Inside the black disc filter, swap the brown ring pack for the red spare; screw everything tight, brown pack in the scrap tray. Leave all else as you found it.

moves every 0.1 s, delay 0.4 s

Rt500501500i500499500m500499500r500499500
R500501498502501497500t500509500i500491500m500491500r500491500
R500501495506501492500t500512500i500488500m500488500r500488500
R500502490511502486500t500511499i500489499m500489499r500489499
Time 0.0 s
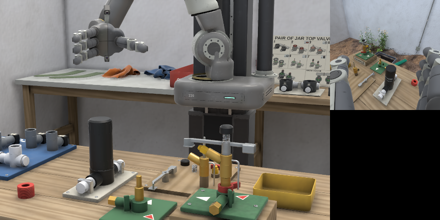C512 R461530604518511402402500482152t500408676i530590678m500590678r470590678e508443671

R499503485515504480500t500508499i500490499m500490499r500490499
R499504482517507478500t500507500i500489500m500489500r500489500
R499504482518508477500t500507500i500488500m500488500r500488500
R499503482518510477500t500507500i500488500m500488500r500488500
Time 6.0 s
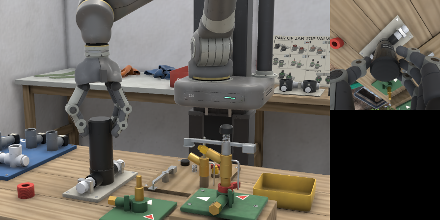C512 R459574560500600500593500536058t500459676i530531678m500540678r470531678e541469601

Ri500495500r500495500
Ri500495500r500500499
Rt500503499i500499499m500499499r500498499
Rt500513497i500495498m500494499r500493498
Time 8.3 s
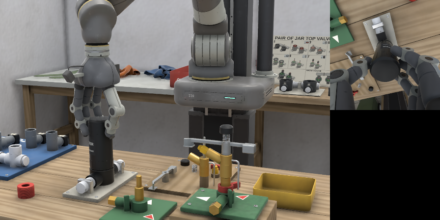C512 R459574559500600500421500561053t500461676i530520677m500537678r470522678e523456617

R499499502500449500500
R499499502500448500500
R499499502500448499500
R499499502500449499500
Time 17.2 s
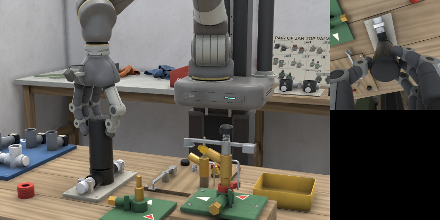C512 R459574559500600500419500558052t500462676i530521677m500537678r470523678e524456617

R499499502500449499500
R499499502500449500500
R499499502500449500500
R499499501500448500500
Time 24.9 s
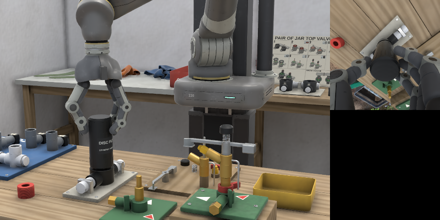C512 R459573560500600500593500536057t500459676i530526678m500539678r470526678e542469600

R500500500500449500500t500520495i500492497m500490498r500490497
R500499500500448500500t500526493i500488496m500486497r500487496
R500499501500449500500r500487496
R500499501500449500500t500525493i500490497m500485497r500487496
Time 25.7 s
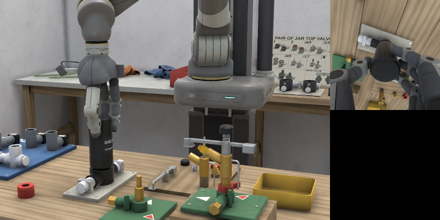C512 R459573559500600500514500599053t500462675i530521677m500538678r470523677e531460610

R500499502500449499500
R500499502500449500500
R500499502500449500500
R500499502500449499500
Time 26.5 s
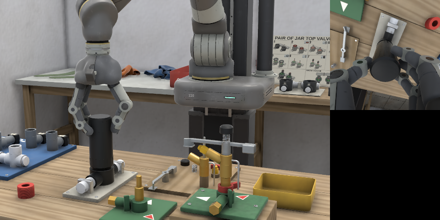C512 R459573559499600500400499503053t500462675i530520677m500538678r470523677e520454620

R499499501500448499500
R499499501500448500500
R499499501500449500500
R499499501500449500500
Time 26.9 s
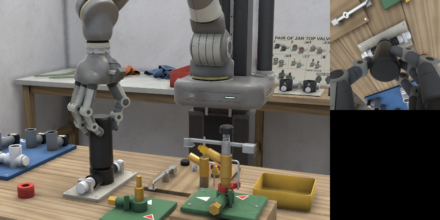C512 R459573559499600500427500431053t500462675i530520677m500538678r470523677e515453624

R498499501500449500500
R499499500501448500500
R499499500501448500500
R499499500500450500500
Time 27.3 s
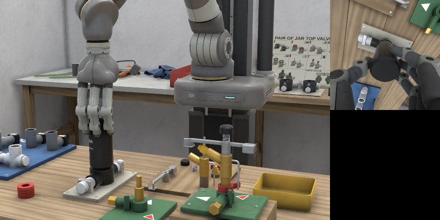C512 R459573560500600500498500400053t500462675i530520677m500538678r470523677e510453628

R499499500500457500500
R499498500500466500500
R499496500500480500500
R500496500
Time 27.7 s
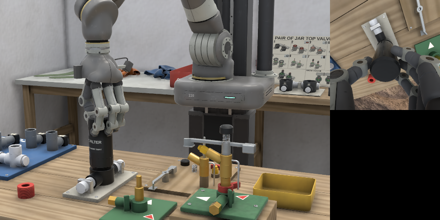C512 R459573560500600500570500429053t500462675i530520677m500538678r470523678e506453631

R500497500
hold
hold
hold
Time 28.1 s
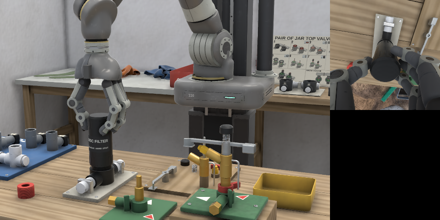C512 R459572560500600500596500472052t500462675i530520677m500538678r470523678e503453633

R501495501
R501487501
R500476500
R500466500
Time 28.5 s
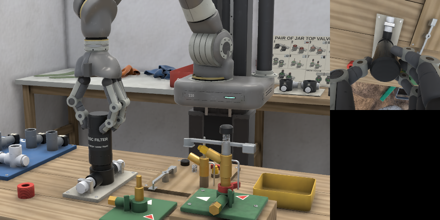C512 R459571560500600500596500473052t500462675i530520677m500538678r470523678e503453633

R500459500
R500457500
R500460501
R501465501
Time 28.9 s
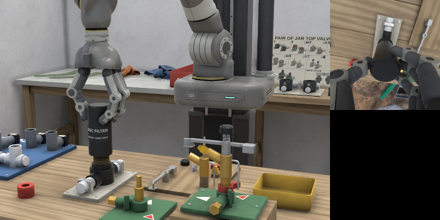C512 R459563560500600500596500472052t500462675i530520677m500538678r470523678e505451635

R502475502
R502484503
hold
hold
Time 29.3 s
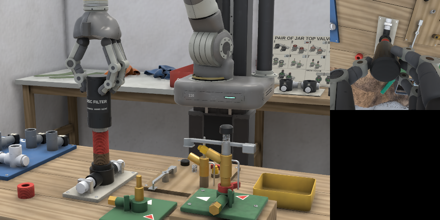C512 R459546560500600499596500472052t500462675i530520677m500538678r470523678e509448640

R500500500
hold
R500499501500501500500
R501497503500507500500
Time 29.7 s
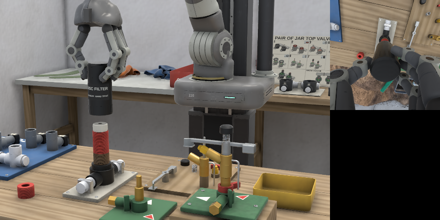C512 R460540561500600500596500472052t500462675i530520677m500538678r470523678e511446642

R503495506500515500500
R506494510500529500500i500492498r500486496
R508496512500542500500
R509499514500547500500
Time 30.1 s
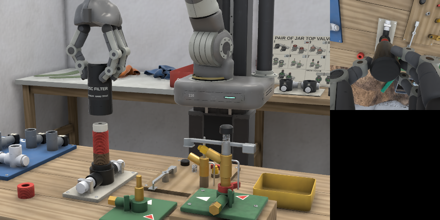C512 R460540561500600500596500470052t500462675i530520677m500538678r470523678e511446642

R510501517501548500500
R511502518501547500500
R510503518500547500500
R510503518500547500500
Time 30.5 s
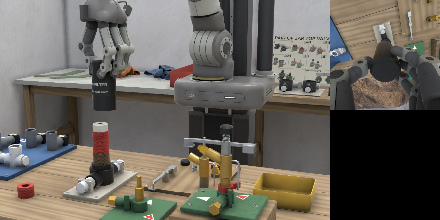C512 R462538566500600500570500428052t500462675i530521677m500538678r470523678e515444645

R511503518500548499500
R511504518500548499500
R510503518500547500500
R510503518500547500500
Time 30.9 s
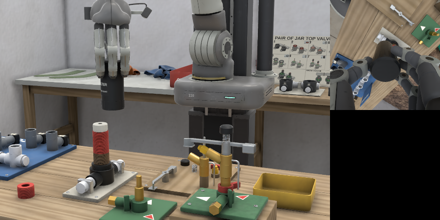C512 R467539574500600500504500400052t500462675i530521677m500538678r470523678e521442650

R511503518500547500500
R510504517501548500500
R509505516501547500500
R509506515500547500500
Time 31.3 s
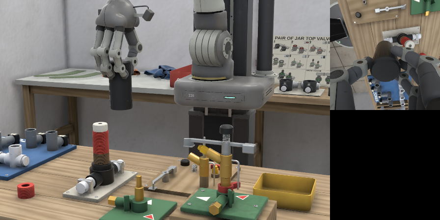C512 R471541581500600500437500422052t500462675i530521677m500538678r470523678e526440656

R509506514500547500500
R508507513500547500500
R507509512500547500500
R507517513500540500500
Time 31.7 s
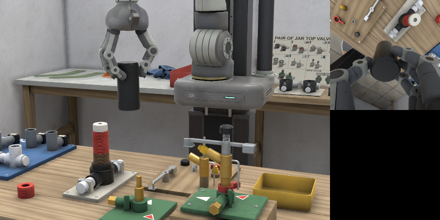C512 R476543589500600500401500484052t500462675i530521677m500538678r470523678e530439662

R509527515500529500500
R508539512500516500500
R505548508500506500500
R502553503
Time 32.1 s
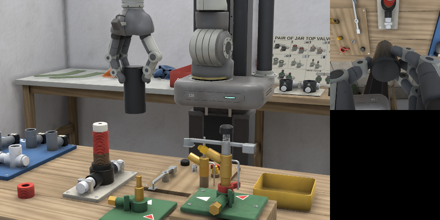C512 R479547595500600500415500552052t500462675i530521677m500538678r470523678e533438667

R500553501
R500545500
R500534500
R500523501
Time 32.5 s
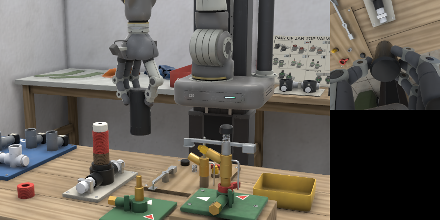C512 R482566599500600500428500569052t500462675i530521677m500538678r470523678e532438664

R500516500
R500508500
R500503500
hold
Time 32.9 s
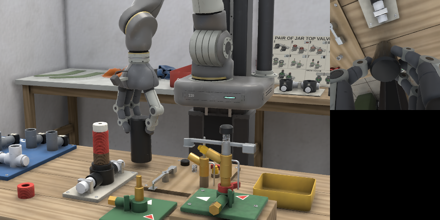C512 R482583599500600501428500569052t500462675i530521677m500538678r470523678e523441652

hold
Rt500519495i500495499m500486497r500494498
Rt500508501i500512505m500497502r500505502
Rt500484508i500551505m500517505r500550505
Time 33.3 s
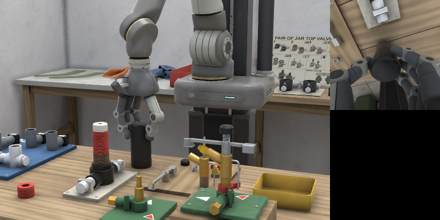C512 R482587599500600500428500569052t500462675i530520677m500538678r470523678e521442649

Rt500457505i500584492m500540503r500584491
Rt500449500i500586478m500544499r500584482
Rt500460495i500558475r500552480
Rt500476494i500528483m500520496
Ri500513490m500510497r500514489
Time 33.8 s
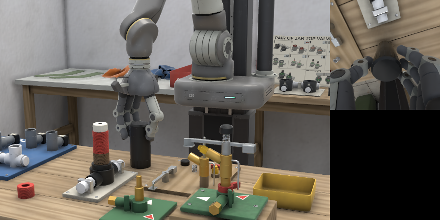C512 R482587599500600500428500569065t500457680i530547684m500546682r470547684e521442649

Rt500495498i500505496
R500497500t500504498i500503497m500495499r500508493
R500491500t500511499m500488500
R500481500i500501499m500488500
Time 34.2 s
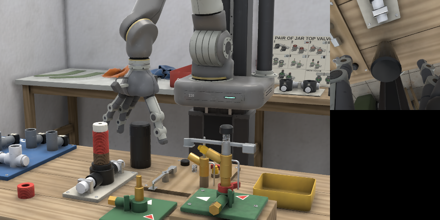C512 R482587599500600500428500569152t500411678i530620660m500588679r470615665e521442649

R500467500t500509499m500489500
R500458500t500508499m500489499
R499456499t500507500m500489500
R498461496500504499500t500507500m500489500
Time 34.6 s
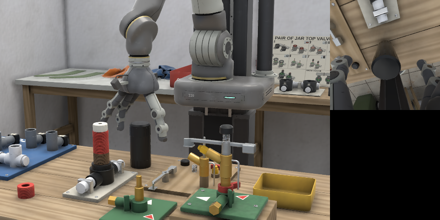C512 R482584599500600500428500569142t500416677i530624657m500582679r470624657e522441650

R494471490501517499500t500507500m500488500
R490481484501530500500t500507500m500488500
R487491478500540500500t500508500m500488500
R486497476500547499500t500508500m500488500
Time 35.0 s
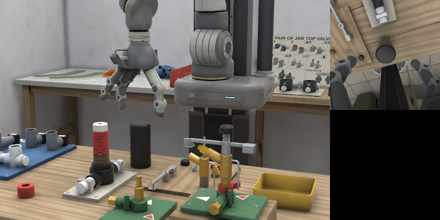C512 R482567599499600499428500569120t500425676i530625657m500568678r470624657e530439661

R485500475500549500500t500509500m500488500
R485501474500549500500t500509500m500488500
R485500474500548500500t500510500m500488500
R485500475500547501500t500510500m500489500
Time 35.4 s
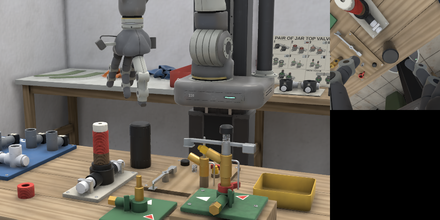C512 R478559593500600500462500592101t500432676i530625657m500556678r470624657e529439660

R490500482499534501500t500510500m500495500
R494500491499518500500t500510500m500496500
R497499495499510500500t500511500
R497500496500509501500t500512500m500498500
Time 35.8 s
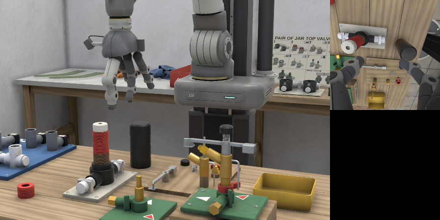C512 R472559581501600501535499594078t500441676i530625656m500542678r470624657e523441649

R497500495500509501500t500507500
R497500495500509500500t500505499i500499502m500490498r500498502
R497500496500508500500t500503500i500500501m500499500r500501500e504503491
R497501496500508500500t500506499i500499501m500494499r500499501e512503486
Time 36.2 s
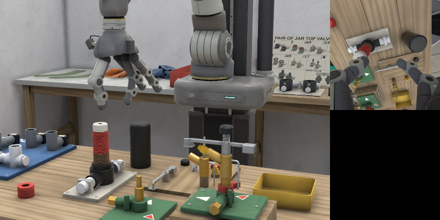C512 R468559576500600500568500573059t500454676i530625657m500536678r470624657e521443644

R498500494500509500500t500504500i500499500m500504501r500501499e516504482
R498500495500510500500i500500499e516505481
R497500495500510500500i500503497r500504496e517506481
R496500494500512500500i500503497e520509475
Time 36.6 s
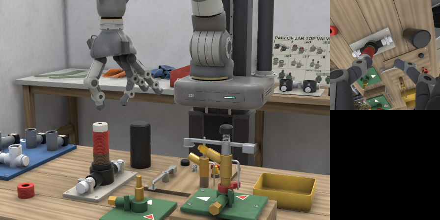C512 R467559574500600500577500564047t500460676i530625657m500531678r470625657e522444642

R495500492500515500500i500503497e524513469
R494500491500517500500m500501500e526517466
R494500491500517501500i500503497e525521465
R494500491500517501500i500506494e524524465
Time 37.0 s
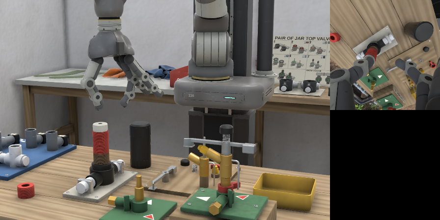C512 R466559571501600500586499551047t500463676i530620661m500533678r470622660e529446633

R494500491500517500500i500507494e522528464
R494501491500518500500e521533462
R494502491500519500500e521540460
R494502491500520500500e519546459
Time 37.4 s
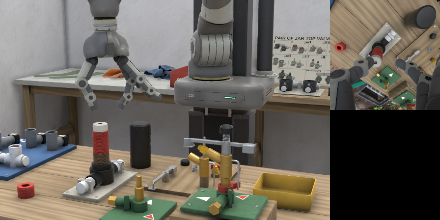C512 R464559568500600500595500530047t500463676i530618663m500534678r470622660e540454619

R495502491500520500500e515551461
R495508492500515500500e509548468
R496517494500508500500e504540476
R497521498e503532483
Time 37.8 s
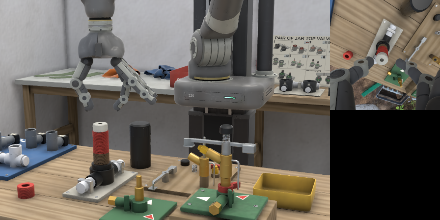C512 R461560563500600500600500498048t500463676i530624658m500534678r470622660e549468602

R499519500e503528487
R500516501e503524490
R500513501e502519492
R500509500e501512495
